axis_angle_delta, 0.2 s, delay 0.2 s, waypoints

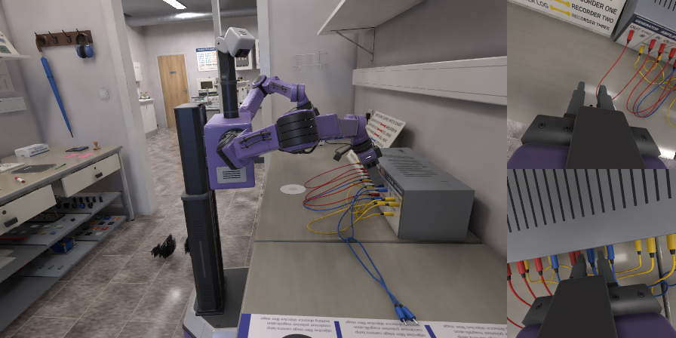R 551 -232 124, 41 -6 -91, -16 -99 -1, 23. L 428 130 223, 43 1 -90, 0 -100 -1, 26. Base. Camera 126 -1136 486, 0 95 -31, 100 -2 -6

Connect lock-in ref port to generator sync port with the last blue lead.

right position: -3.0 -6.6 2.9; rotation: -0.02 0.03 -1.00 10.6
left position: 0.0 0.0 0.0; rotation: -0.22 0.04 0.97 0.3
base: 0.0 0.0 0.0
